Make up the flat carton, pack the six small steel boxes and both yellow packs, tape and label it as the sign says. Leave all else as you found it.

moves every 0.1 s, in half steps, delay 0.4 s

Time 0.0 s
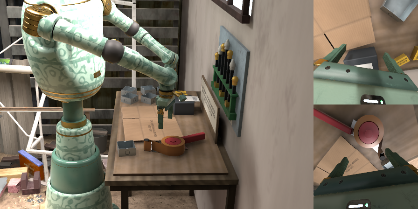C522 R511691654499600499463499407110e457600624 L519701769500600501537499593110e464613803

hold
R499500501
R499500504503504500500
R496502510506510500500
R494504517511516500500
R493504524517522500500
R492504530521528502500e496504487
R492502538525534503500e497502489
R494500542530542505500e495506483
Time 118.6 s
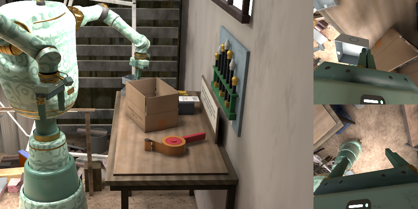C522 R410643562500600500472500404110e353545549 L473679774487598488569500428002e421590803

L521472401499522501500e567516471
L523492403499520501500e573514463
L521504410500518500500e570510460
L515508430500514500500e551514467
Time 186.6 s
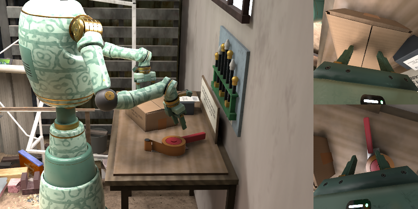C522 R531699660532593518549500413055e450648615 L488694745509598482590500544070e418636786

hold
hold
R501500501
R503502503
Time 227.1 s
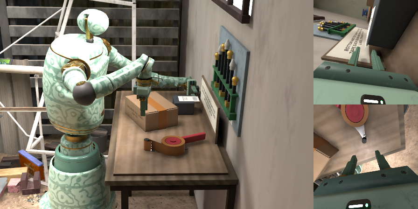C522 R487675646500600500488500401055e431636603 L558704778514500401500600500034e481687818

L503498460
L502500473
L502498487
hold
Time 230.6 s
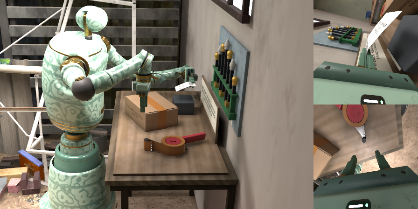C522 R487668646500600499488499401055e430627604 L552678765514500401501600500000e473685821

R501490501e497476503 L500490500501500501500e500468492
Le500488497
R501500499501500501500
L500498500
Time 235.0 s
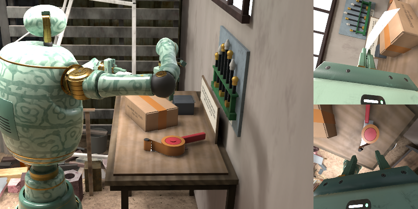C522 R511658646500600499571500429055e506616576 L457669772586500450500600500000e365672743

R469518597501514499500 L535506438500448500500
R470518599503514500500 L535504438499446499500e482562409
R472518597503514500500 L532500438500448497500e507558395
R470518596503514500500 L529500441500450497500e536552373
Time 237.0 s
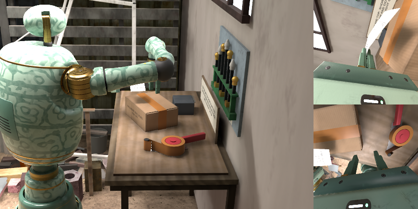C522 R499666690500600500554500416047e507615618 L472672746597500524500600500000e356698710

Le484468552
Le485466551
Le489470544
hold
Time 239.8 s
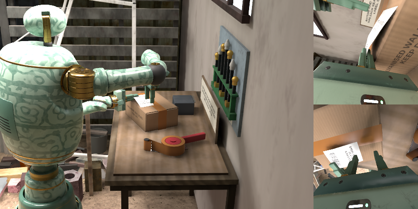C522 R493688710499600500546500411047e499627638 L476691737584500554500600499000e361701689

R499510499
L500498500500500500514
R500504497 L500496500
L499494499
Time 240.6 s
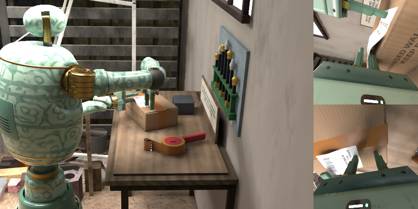C522 R493696710500600501546501411047e498632639 L476690737584500554500600499014e361701690

L462498475
L461500474e461506480
L465500475e465504484
L473498481e472502485
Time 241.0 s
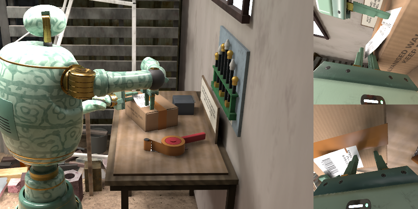C522 R493696710500600500546501411047e498632639 L475689736584500554500600499014e360701690

L485498490e485500490
Le496500496
hold
hold
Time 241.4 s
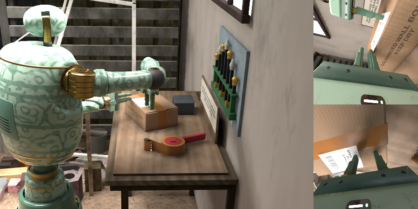C522 R493696710500600501546501411047e498632639 L466689730584501554500600499014e350703685

hold
R493484504
R484468515
R471472545
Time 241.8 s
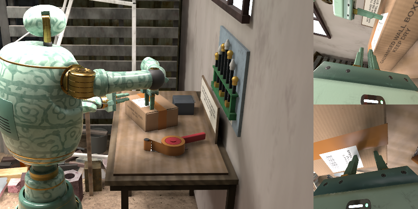C522 R493696710500600501546501411047e498632639 L465688729584500554500600499014e350703685

R461490566
R468506556
R481518532
R494524511
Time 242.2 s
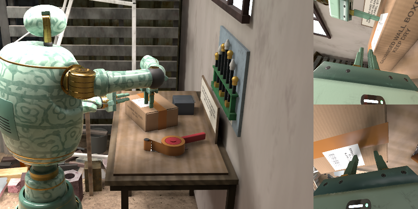C522 R491693712500600500546501411047e497630640 L465689729584500554500600499014e350703685

R499524501
R497514500
R497506500
R497494500
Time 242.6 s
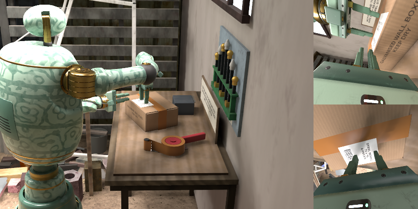C522 R485694723500600500546500411047e488632651 L465688730584500554500600499014e350703685

R496482504
R487482524
R475492541
R480512531
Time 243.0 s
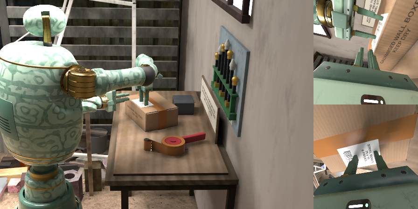C522 R485696723500600500546500411047e488632652 L465688729584500554500600499014e350703685

R494524511
R501518499
hold
hold
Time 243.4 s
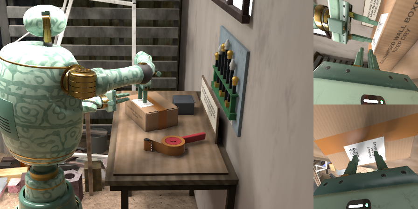C522 R482694729500600500546501411047e482632657 L465688730584500554500600499014e350703685

R503486497 L493496510500500500536
R504462493500500500533 L486492522
R512434478 L475488538
R519418459 L467486549e471496550
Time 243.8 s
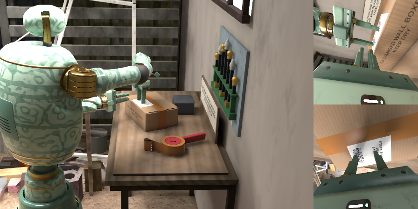C522 R481696730500600501546501411047e481633658 L465688729584500554500600499014e350703685

R529416441 L464480557e465492562
R538424430 L462480562e464488563
R541430427 L464482557e465486553
R536436431 L468484548e470486543
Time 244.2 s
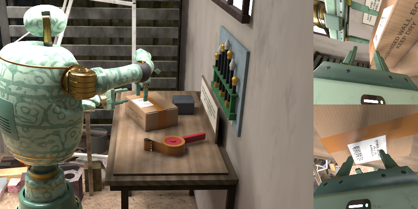C522 R483689728500600500546500411080e485629655 L462687734584500554500600499050e347703689

R526450447 L475488535e478490532
R518466463 L484492524e484494521
R510484482 L493496513e493496510
Le499498501
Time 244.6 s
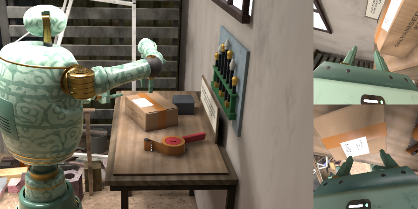C522 R491670712500600501546501411080e498617638 L453683748584500554500600499050e338700704

hold
hold
R499498499
hold
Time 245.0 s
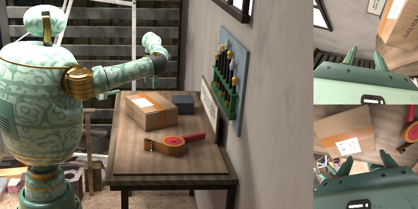C522 R494664706500600501546501411080e500614634 L450682753584501554500600499050e336698707

hold
hold
hold
hold
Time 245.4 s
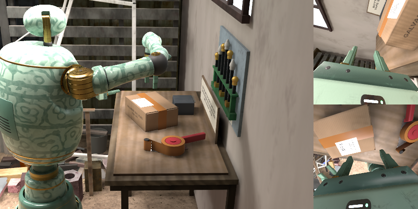C522 R494664706500600500546500411080e500614634 L451682753584500554500600499050e336699707

hold
hold
hold
hold
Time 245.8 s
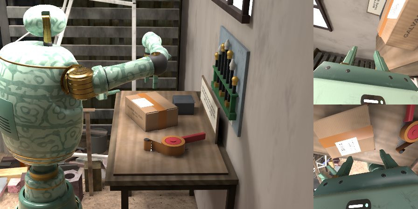C522 R494664706500600500546500411080e500614634 L451682753584500554500600499050e336699707

done
